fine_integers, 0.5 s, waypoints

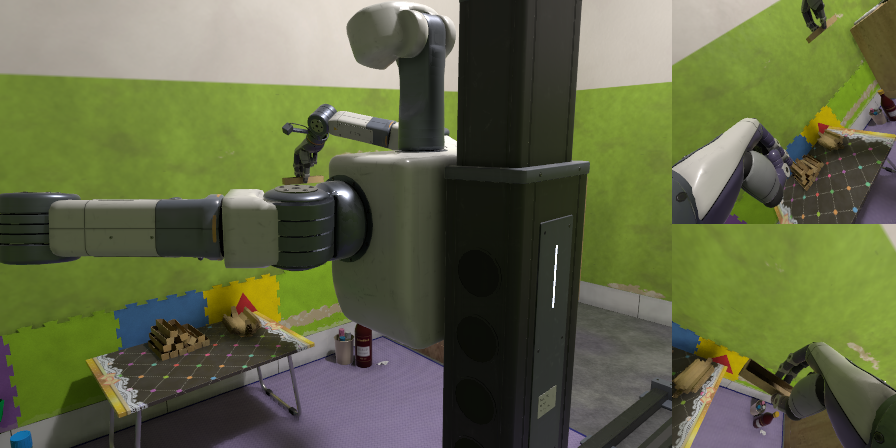R 789 -280 831, 18 -4 -98, 96 -22 18, 18, tips 15 29 125, 24 62 126, 6 62 126, -10 41 61, -21 40 55. L 628 143 682, 41 -23 -88, -77 43 -47, 0, tips 21 -44 80, 17 -48 124, 6 -43 75, -10 -40 66, -22 -39 60. Base. Camera -452 568 966, 77 -61 -19, -62 -78 -3
78942,-28000,83134,23367,18687,1667,1823,1504,2880,12472,2400,6188,12551,592,6216,12552,-972,4096,6099,-2131,4049,5510,62835,14350,68201,-14265,24451,-6117,0,2110,-4419,8026,1723,-4757,12442,587,-4334,7480,-990,-4029,6635,-2212,-3884,5984,0,0,0

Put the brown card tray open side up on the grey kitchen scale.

78993,-28099,83044,23384,18699,1675,363,1530,3470,12353,2290,5876,12504,577,5964,12472,-985,4073,6103,-2097,4050,5505,62874,14277,68186,-14266,24455,-6090,0,2117,-4385,8072,1673,-4776,12468,591,-4360,7501,-1014,-3968,6693,-2199,-3880,6014,-438,-9577,0
